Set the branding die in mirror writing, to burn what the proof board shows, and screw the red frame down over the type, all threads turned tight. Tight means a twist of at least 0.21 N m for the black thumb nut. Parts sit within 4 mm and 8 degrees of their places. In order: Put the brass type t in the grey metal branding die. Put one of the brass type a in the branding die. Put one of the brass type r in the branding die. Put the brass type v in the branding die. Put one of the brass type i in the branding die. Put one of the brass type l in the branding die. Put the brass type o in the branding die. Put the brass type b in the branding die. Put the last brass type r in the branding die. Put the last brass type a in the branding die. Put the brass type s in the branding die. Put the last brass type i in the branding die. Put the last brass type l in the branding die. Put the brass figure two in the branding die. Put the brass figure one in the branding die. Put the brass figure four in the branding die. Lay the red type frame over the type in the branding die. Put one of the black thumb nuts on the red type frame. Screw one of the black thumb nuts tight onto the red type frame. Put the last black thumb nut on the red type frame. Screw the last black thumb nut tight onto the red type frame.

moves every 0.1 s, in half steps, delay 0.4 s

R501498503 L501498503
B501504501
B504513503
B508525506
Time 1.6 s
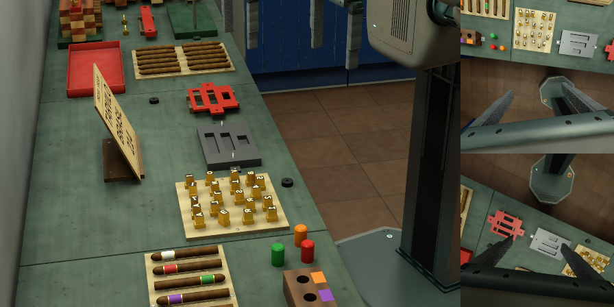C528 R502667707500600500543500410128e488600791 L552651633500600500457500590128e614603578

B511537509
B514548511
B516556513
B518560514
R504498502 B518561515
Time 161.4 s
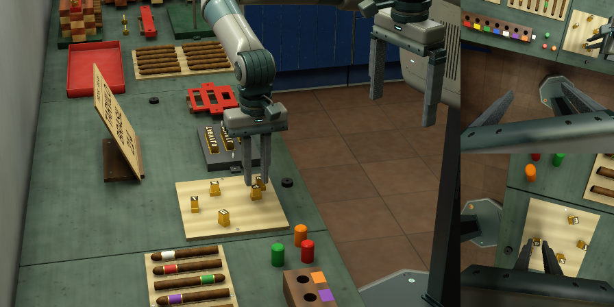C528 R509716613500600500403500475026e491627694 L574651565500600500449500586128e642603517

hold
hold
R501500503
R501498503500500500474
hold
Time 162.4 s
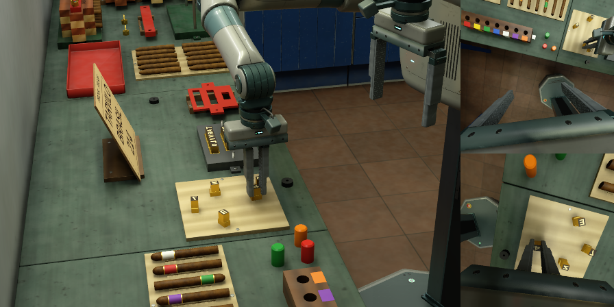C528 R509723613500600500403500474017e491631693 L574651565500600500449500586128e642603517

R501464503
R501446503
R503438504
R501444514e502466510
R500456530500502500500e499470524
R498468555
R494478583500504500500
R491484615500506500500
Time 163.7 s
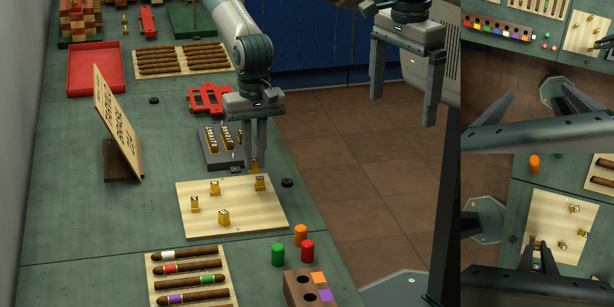C528 R508710624499600499403499476017e490623705 L574651564500600500449500586128e642603517

R492504647e527512646
R493506628502506501500e529518629
R496512597e525520595
R497520569e518516564
R499528540
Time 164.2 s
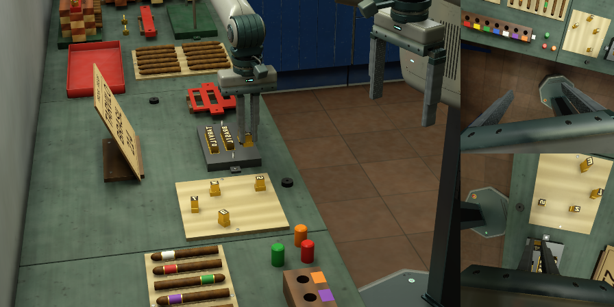C528 R505709654500600499402500481017e490622736 L574651565500600500449500586128e642603517

R500536518
R502534505
R502528501
R502518501
hold
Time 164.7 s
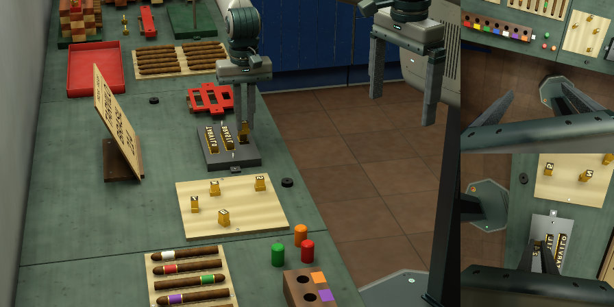C528 R503712673499600500401499483017e495625756 L574651565500600500449500586128e642603517

hold
hold
hold
hold
hold
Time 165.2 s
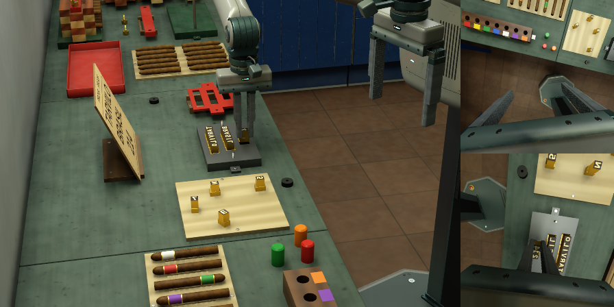C528 R503718674499600500401499483017e494628756 L574651565500600500449500586128e642603517

R503498499
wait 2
R502502501
R502506505500502500500
R502510505
R502510505
R503510504
R504510502
R502510501
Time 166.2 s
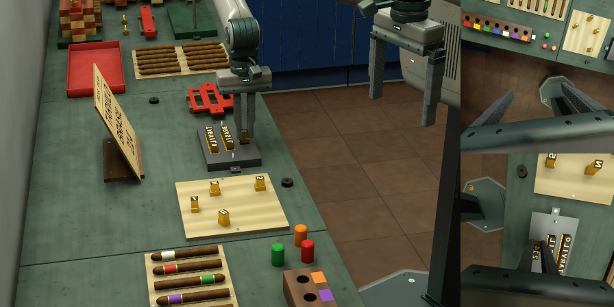C528 R503719674499600500401499484017e494629755 L574651565500600500449500586128e642603517

R502510501
R501510503
hold
R501504503
hold
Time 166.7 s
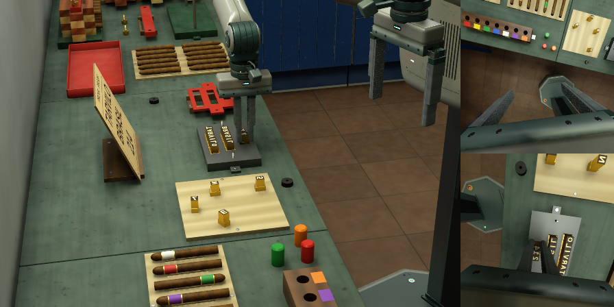C528 R503721674499600500401499484017e494630756 L574651565500600500449500586128e642603517

hold
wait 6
R504500502500500500510
R504500502500500500509
hold
R502498501
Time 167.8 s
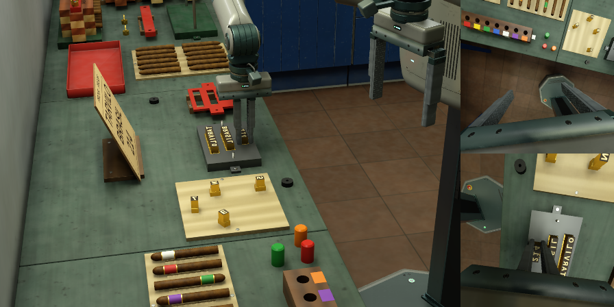C528 R503723675499600500401499484017e494631756 L574651565500600500449500586128e642603517

R502490501
R502476501
R502458501
R502444501e505470507
R498446508500500500540e508470511
R496462520500500500540
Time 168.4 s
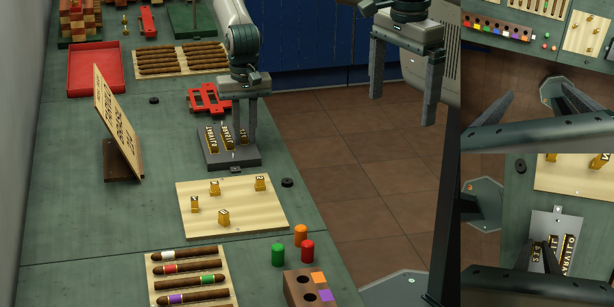C528 R503723675500600500401500484026e494631756 L574651565500600500449500586128e642603517

R489478546500500500540
R479488577500500500540
R469492615500500500540
R458490648500500500521
R451490669e601530655
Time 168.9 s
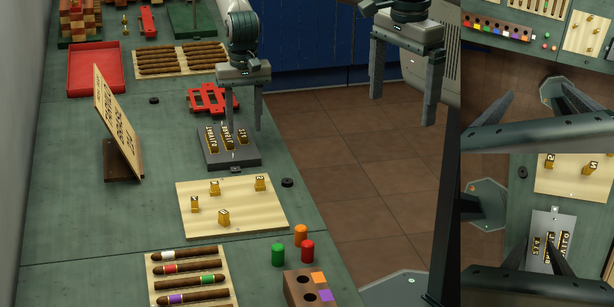C528 R503714676500600500401500484066e496627758 L574651565500600500449500586128e642603517

R448488683e614532651
R449488686
R449488686
R451490678
R456490660
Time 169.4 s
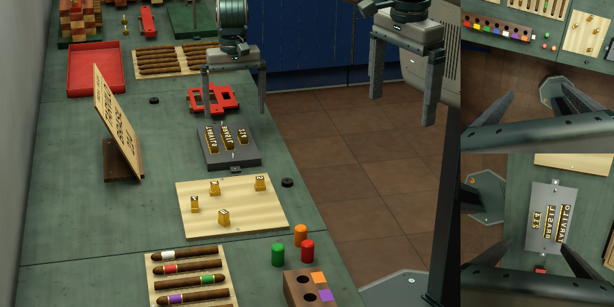C528 R496712697500600499401500484127e507630781 L574651565500600500449500586128e642603517

R465492631
R474494595
R483504561
R492522532
R497534514502498501500
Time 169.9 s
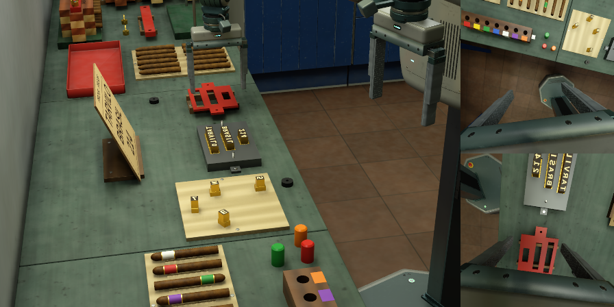C528 R486710732500600499401500484127e530639805 L574651565500600500449500586128e642603517

R500536504
R502528501
R503518499
R503510499
hold
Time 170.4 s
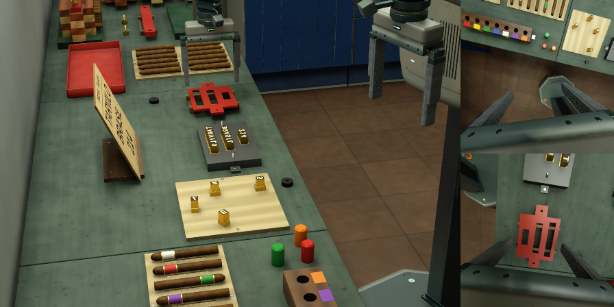C528 R482713745500600499401500484127e537642810 L574651565500600500449500586128e641603517

R503502499
hold
hold
hold
hold
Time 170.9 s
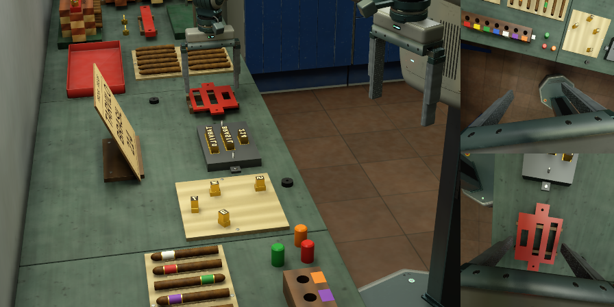C528 R482717745500600500401500483127e537642810 L574651565500600500449500586128e641603517

hold
R504496497
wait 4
R502506496500502500500
R503516495
R503518495
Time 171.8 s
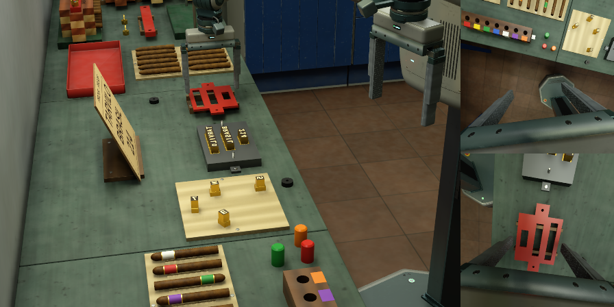C528 R482717745500600500401500483127e537642810 L574651565500600500449500586128e641603517

R502514496
R501508498
R503506499
hold
hold
hold
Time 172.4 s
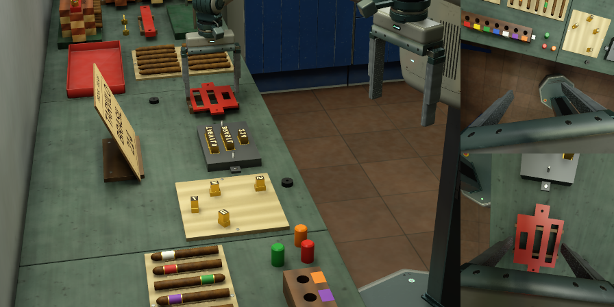C528 R482720744500600500401500484127e536642809 L574651565500600500449500586128e641603517

hold
R502502501
R502508501
R502512501
R502512501
R502510501
R503506499
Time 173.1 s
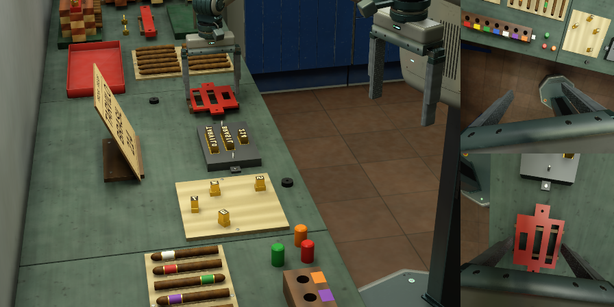C528 R482721744500600500401500484127e536642809 L574651565500600500449500586128e641603517

R503504499
hold
hold
R503498499500500500460
R503498499500500500460
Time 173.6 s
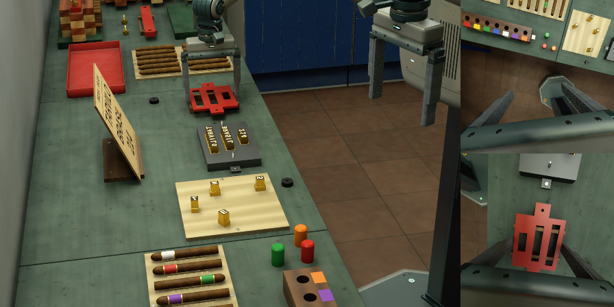C528 R482723744500600500401500484127e536642809 L574651565500600500449500586128e641603517

R503498499500500500460
R503496499500500500490
R503496499500500500490
R503496499500500500490
hold
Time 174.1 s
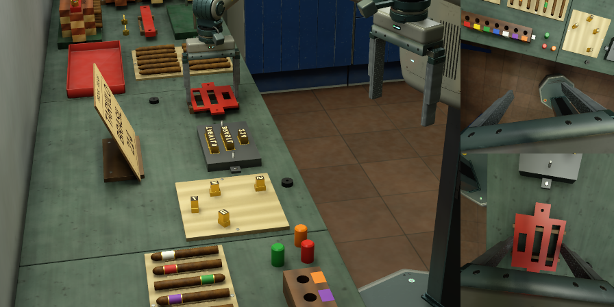C528 R482724744500600500401500484123e536642809 L574651565500600500449500586128e641603517

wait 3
R503486499
R503472499
R502458501
R501450498
R503454490
R506464476
R510474451
R515480424
